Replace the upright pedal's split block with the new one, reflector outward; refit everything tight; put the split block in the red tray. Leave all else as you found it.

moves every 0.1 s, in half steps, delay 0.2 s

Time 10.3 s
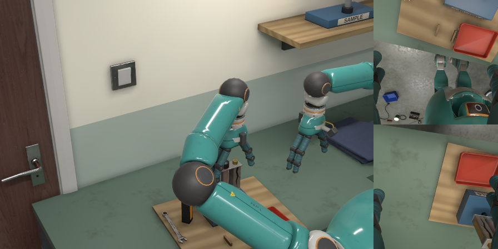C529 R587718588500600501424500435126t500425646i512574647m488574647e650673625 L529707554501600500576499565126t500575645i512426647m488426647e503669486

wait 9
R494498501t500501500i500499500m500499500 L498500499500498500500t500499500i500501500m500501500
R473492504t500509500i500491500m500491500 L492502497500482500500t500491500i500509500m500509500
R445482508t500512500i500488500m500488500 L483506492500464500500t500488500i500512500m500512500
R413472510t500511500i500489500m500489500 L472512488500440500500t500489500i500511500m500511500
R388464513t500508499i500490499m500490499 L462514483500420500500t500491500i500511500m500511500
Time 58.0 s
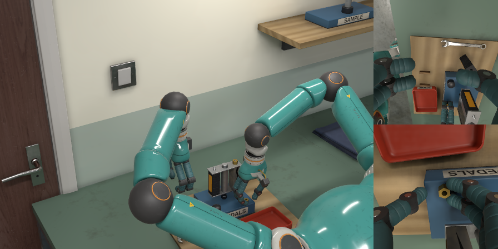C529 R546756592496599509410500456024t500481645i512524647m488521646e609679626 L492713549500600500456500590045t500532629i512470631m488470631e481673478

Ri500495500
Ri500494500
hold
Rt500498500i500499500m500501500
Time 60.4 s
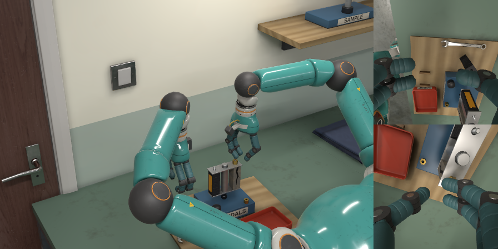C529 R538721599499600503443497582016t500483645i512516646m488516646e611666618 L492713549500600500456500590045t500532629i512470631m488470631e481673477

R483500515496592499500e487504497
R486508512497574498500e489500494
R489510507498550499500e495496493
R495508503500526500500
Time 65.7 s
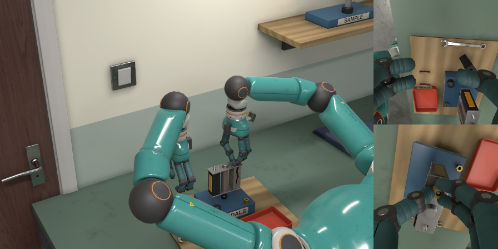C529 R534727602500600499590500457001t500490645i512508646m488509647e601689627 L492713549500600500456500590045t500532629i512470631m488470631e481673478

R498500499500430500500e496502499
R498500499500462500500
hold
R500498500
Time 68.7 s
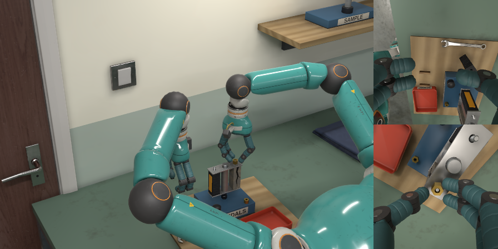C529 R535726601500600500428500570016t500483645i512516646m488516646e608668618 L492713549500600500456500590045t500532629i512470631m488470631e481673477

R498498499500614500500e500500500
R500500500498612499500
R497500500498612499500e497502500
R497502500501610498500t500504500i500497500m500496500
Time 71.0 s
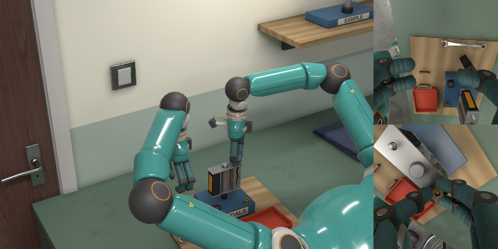C529 R535727601500600500490500600003t500489645i512508647m488509647e607671619 L492713549500600500456500590045t500532629i512470631m488470631e481673478

R504500501500382500500t500508497i500493497m500493497
R505500504500382503500
R505500504499382502500t500508497e499524514
R503500505500382500500i500492497m500493497
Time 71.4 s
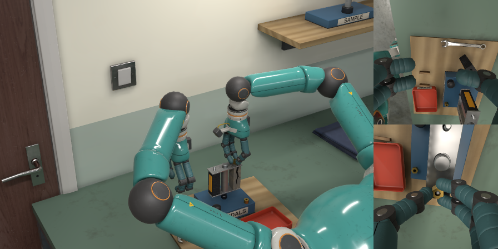C529 R535727601500600500417500556003t500489645i512508647m488509647e607676623 L492713549500600500456500590045t500532629i512470631m488470631e481673477

R502500504502382501500e495520509
R502500504502382501500
R501500506500382500500e494520508
R499500504500382500500
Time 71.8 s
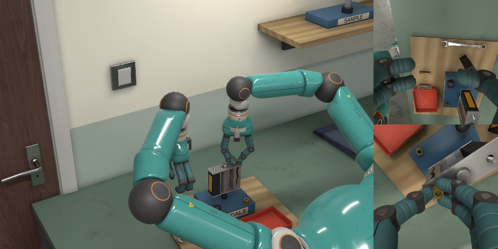C529 R536727602500600500401500484002t500489645i512508647m488509647e606681625 L492713549500600500456500590045t500532629i512470631m488470631e481673478

R499498504500382500500
R499500504499382502500e492520507
R498500503499382502500
R498498503502382501500m500491497e490516503
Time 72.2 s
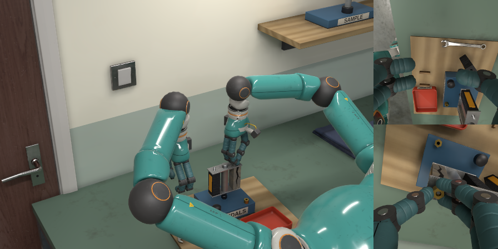C529 R535727602500600499458499409002t500490645i512509647m488509647e604686627 L492713549500600500456500590045t500532629i512470631m488470631e481673477

R497500500502382501500
R497500500502382501500e498500499
R497500500499382502500e500494497
R498500499499382502500e498498499
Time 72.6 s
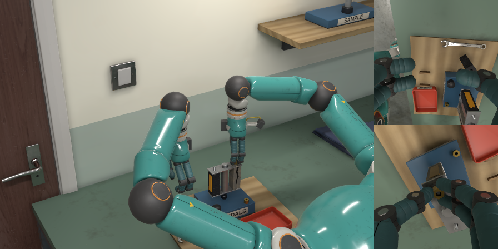C529 R535727602500600500542500409002t500489645i512508647m488509647e602688627 L492713549500600500456500590045t500532629i512470631m488470631e481673477

R498500499500382503500e497496498
R498500499500382503500e498498499
R500500497502386501500
R500500497502406501500
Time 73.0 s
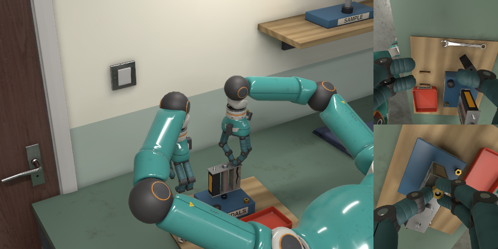C529 R534727602500600500596500474002t500489645i512508647m488509647e602688627 L492713549500600500456500590045t500532629i512470631m488470631e481673478

R500500500500430500500t500506497i500496498m500494497
R500500500500462500500
Re503496500
hold
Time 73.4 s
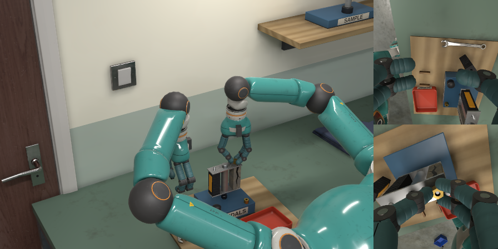C529 R534727602500600500597500525003t500489645i512508647m488509647e600691627 L492713549500600500456500590045t500532629i512470631m488470631e481673477

hold
R500498500t500505498i500497499m500495498
R500496500500502500500t500502500i500499500m500498500
R500494500500516500500t500499500i500501500m500501500
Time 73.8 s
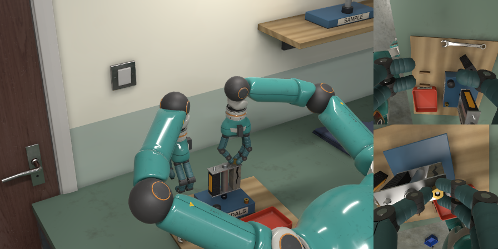C529 R534727602500600500597500526003t500488645i512508646m488509646e601690627 L492713549500600500456500590045t500532629i512470631m488470631e481673477

R502492501500536500500t500498500i500502500m500502500
R500492503500568500500t500497499i500503499m500503499
R500496503498596499500t500496499i500505499m500504499e507480495
R500500503498610499500t500496500i500507500m500506500
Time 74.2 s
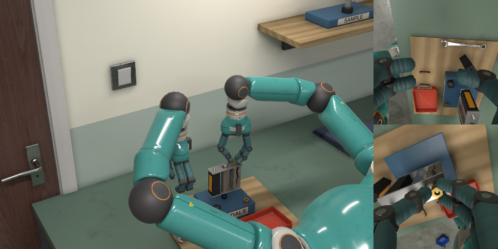C529 R534726602500600500600500499008t500486645i512510647m488511647e601689627 L492713549500600500456500590045t500532629i512470631m488470631e481673477

R502500501501612498500t500498500m500504500
R502500501501612498500e509480495
R502500501500612500500i500501500
R502500501498612499500
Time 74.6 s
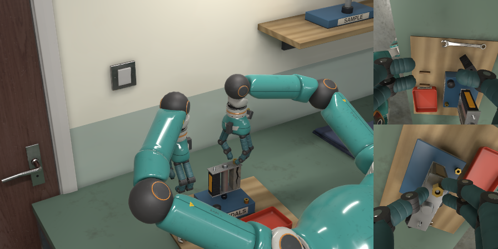C529 R535726602500600500568500426016t500483645i512516647m488516647e603684626 L492713549500600500456500590045t500532629i512470631m488470631e481673477

R502500501498612499500e508480493
R502500501501614498500
R503500500501614498500e512476492
R502500497498612499500
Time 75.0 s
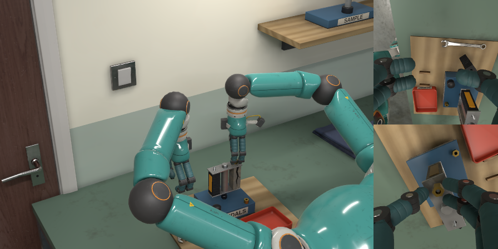C529 R535726603500600500491500400016t500483645i512516646m488516647e605680625 L492713549500600500456500590045t500532629i512470631m488470631e481673477

R501498498498612499500e509476489
R501500498500614500500
R501500498501614498500
R501500498500612497500e503478487
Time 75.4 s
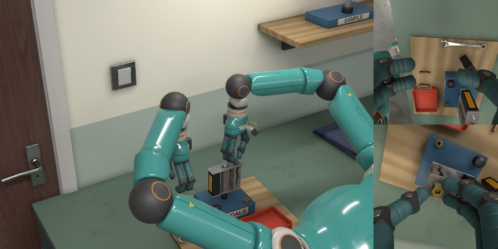C529 R535726602500600500421500439016t500483645i512516646m488516647e607675622 L492713549500600500456500590045t500532629i512470631m488470631e481673478

R501500498498612499500
R500500497500612500500e507474485
R500500497501612498500
R498500499501612498500e502474481
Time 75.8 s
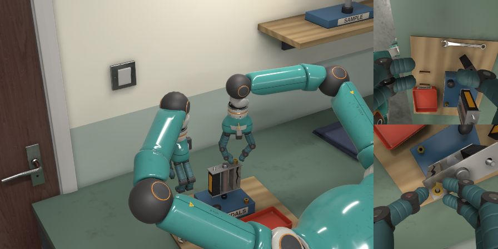C529 R536726602500600500404500527016t500483645i512516646m488516647e608671620 L492713549500600500456500590045t500532629i512470631m488470631e481673477

R498500499500614500500e502486488
R498500499500614500500
R498502499498614499500e498500499
R498498499500612500500
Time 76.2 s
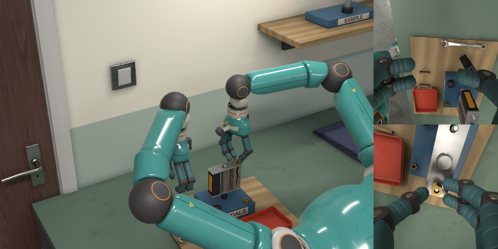C529 R535726601500600500455500589016t500483645i512516646m488516647e608667617 L492713549500600500456500590045t500532629i512470631m488470631e481673478

R497502500501608498500t500503500i500496500m500496500e498498499
R498506499501588498500t500504500i500495500m500495500
R498510499498562499500m500495500e498506503
R498508499500532500500t500504500i500495500m500495500e502506504
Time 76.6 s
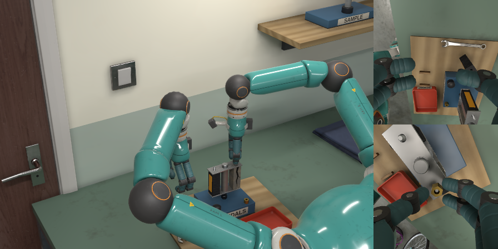C529 R535726601500600500518500598012t500485645i512514647m488514647e608667616 L492713549500600500456500590045t500532629i512470631m488470631e481673477

R500504500500510500500t500504500i500495500m500495500
Rt500499500i500495500m500498500
R500500500i500495500m500500499
Rt500501499i500499499m500498499
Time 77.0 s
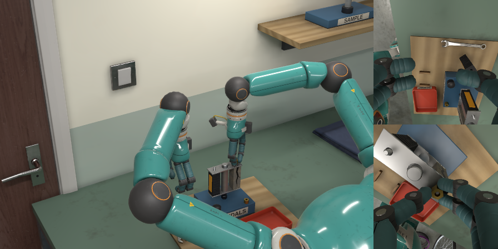C529 R535727601500600500532500595006t500486645i512509647m488510646e608667617 L492713549500600500456500590045t500532629i512470631m488470631e481673477

Rt500506498i500497498m500495498
Rt500508497i500495497m500494498
R500500500500496500500t500507498
R500500500500480500500
R501500498500458500500
R503500500499424502500t500506498m500495498
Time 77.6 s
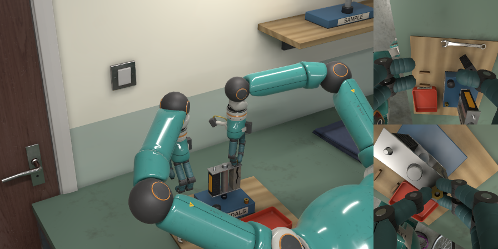C529 R535727601500600500526500597004t500488645i512508646m488509646e607668617 L492713549500600500456500590045t500532629i512470631m488470631e481673477

R504500501499396502500e500520516
R504500501502382501500
R504498501502378501500t500507497i500494498m500494498
R505500504500378500500t500508497m500493498e498524516
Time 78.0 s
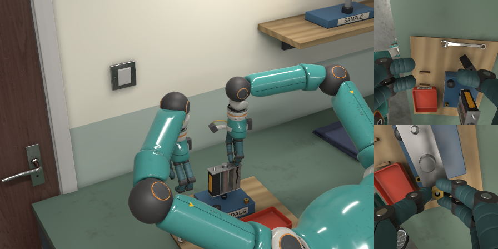C529 R535727601500600500459500591003t500488645i512508646m488509646e607672620 L492713549500600500456500590045t500532629i512470631m488470631e481673477

R505500504499378502500i500493497
R503500505499378502500m500493497e497522513
R503500505500380500500i500492497
R501500506502378501500m500492497
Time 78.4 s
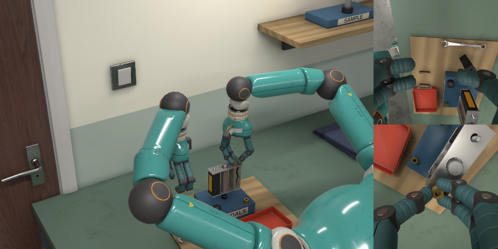C529 R536727601500600499403500525002t500489645i512509646m488509647e607677624 L492713549500600500456500590045t500532629i512470631m488470631e481673477

R501500506502378501500e493522509
R501500506500378500500
R499500504500380500500e495518506
R499500504500380500500
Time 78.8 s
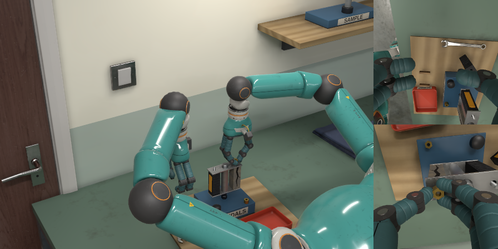C529 R536727602500600500420500440002t500489645i512509647m488509647e605683626 L492713549500600500456500590045t500532629i512470631m488470631e481673477

R498500503502380501500
R498500503500378503500e491520505
R498500503499378502500
R496500502502378501500e490518503
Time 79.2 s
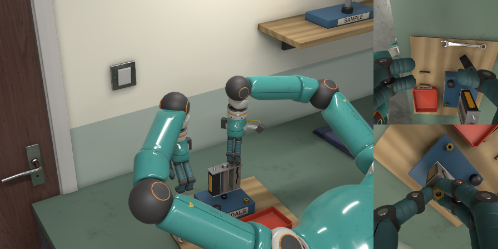C529 R535727602500600500495500400002t500489645i512509647m488509647e603687627 L492713549500600500456500590045t500532629i512470631m488470631e481673477

R497500500502378501500e493508499
R497500500502378501500e498492496
R498500499502378501500e500494497
R498500499499378502500e504492498
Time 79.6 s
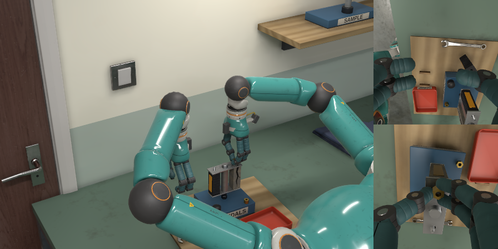C529 R534727602500600500575500434002t500489645i512508647m488509647e602689627 L492713549500600500456500590045t500532629i512470631m488470631e481673477

R498500499500382500500
R498498499502404501500
R500500500500430503500e498510503
R500500500499462502500i500494498
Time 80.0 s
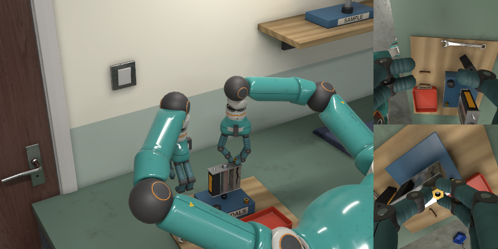C529 R534727602500600500600500510002t500489645i512508646m488508647e601689627 L492713549500600500456500590045t500532629i512470631m488470631e481673477

R500500500500486500500t500508496m500492496
hold
Rt500507497i500495498m500493497
Rt500504498i500497499m500496498
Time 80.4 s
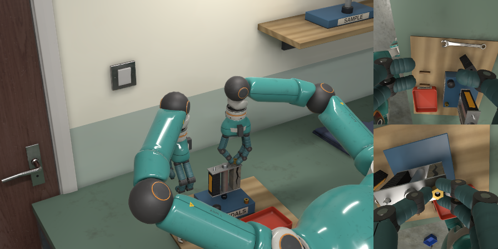C529 R534727601500600500596500527003t500488645i512508647m488508646e601690627 L492713549500600500456500590045t500532629i512470631m488470631e481673477

R499498502t500502500i500499500m500499500
R499496502500504500500t500499500i500501500m500501500
R500494500500516500500t500498500i500502500m500502500
R502492501500536500500t500497500i500503500m500503500
R500492503500568500500t500496500i500504500m500504500e508482496
R500496503498596499500t500496500i500507500m500506500e511478496
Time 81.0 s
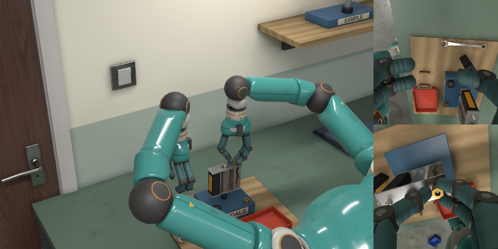C529 R534726602500600500599500514007t500486645i512510647m488511647e601689627 L492713549500600500456500590045t500532629i512470631m488470631e481673477

R502498501498610499500t500498500
R502500501501614498500i500504500m500503500
R502502501500614497500i500501500e508480493
R502500501498612499500
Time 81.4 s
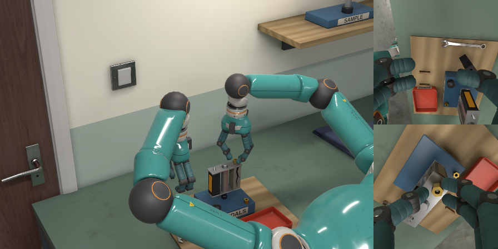C529 R535726602500600500575500434017t500483646i512517647m488516647e603685626 L492713549500600500456500590045t500532629i512470631m488470631e481673477

R502498501500614500500
R502498501501612498500e509478492
R502500501500612497500
R503500500498614499500
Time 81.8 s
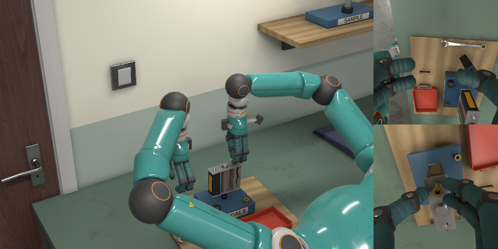C529 R535725602500600500503500400017t500483646i512516647m488516647e605681625 L492713549500600500456500590045t500532629i512470631m488470631e481673478

R501500498500614500500e509478492
R503500500501614498500
R501500498500612497500e510474487
R501502498498612499500
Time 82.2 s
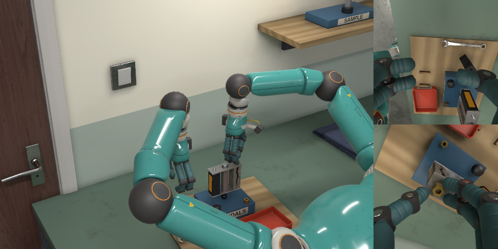C529 R535725602500600500428500431017t500483646i512516647m488516647e606676623 L492713549500600500456500590045t500532629i512470631m488470631e481673477

R500498497500614500500
R500500497501612498500e505474484
R501500498500612497500
R500500497500612500500
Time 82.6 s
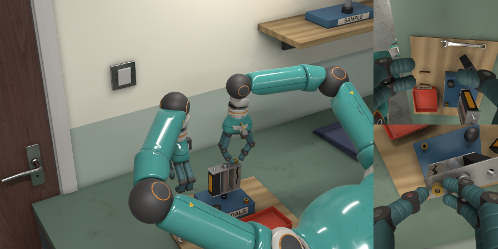C529 R536726602500600500400500496017t500483646i512516647m488516647e608671620 L492713549500600500456500590045t500532629i512470631m488470631e481673477

R498500499500614500500
R498500499500614500500
R498500499500614497500e499492492
R498500499500612497500e498500499
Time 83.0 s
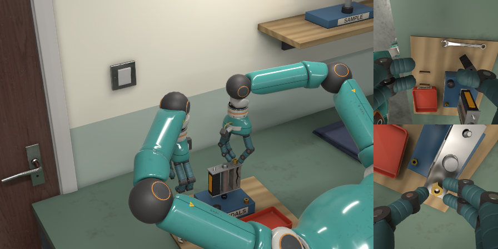C529 R535725602500600500430500571017t500483646i512516647m488516647e608667617 L492713549500600500456500590045t500532629i512470631m488470631e481673477

R497500500500614500500
R497502500500610500500t500504500i500495500m500495500e500500500
R500506497500588500500t500503499i500497499m500497499
R498508499501560498500t500506498i500494498m500495498
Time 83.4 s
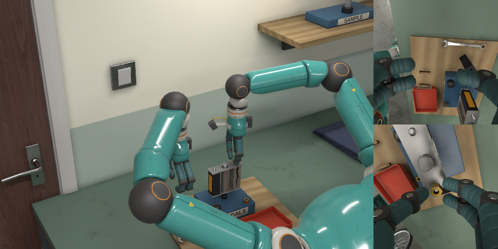C529 R535726601500600500504500600015t500483646i512516647m488516647e608667617 L492713549500600500456500590045t500532629i512470631m488470631e481673477

R498504499500532500500t500505500i500494500m500494500
Ri500496500m500496500
Rt500497501i500497501m500502501
Ri500495500
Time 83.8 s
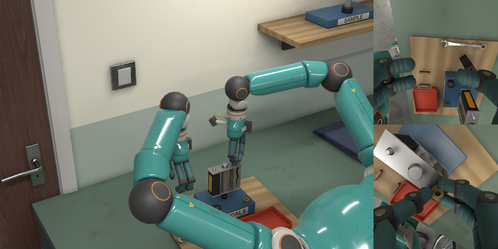C529 R535727601500600500532500595005t500488645i512510647m488511647e608666616 L492713549500600500456500590045t500532629i512470631m488470631e481673477

Ri500494500
Rt500503499i500498499m500498499
Rt500507498i500497498m500494498
Rt500510497i500495497m500492498
Rt500507498i500496498m500495499
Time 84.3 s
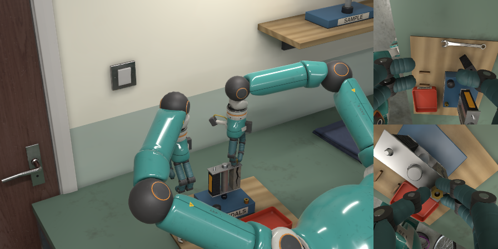C529 R535727601500600500532500595007t500486645i512508647m488512647e608666616 L492713549500600500456500590045t500532629i512470631m488470631e481673478

R500500500500498500500m500496499
R502500501500480500500i500495498
R503500500500458500500
R503500500500424500500
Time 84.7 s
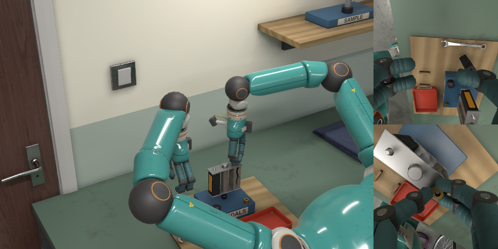C529 R535727601500600500530500595004t500489645i512508647m488510646e608667617 L492713549500600500456500590045t500532629i512470631m488470631e481673477

R504500501500394500500e498520516
R504500501500382500500
R504500501500380503500t500507497i500494497m500495498
R505500504500378503500t500508497m500494498e502524517
